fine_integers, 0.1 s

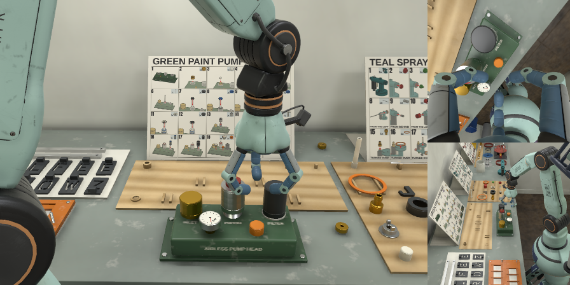R 228 -309 144, 1 -1 -100, -100 -3 -1, 40, tips 0 -28 133, 24 14 132, -24 14 133. Base. Camera -301 -240 501, 89 2 -45, 2 -100 0
22795,-30902,14405,22524,-21825,197,3965,0,-2808,13287,2392,1363,13247,-2405,1408,13260,0,0,0

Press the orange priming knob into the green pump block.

22790,-30897,18205,22523,-21825,116,3962,0,-2801,13289,2387,1410,13258,-2423,1419,13253,-2,-3,0
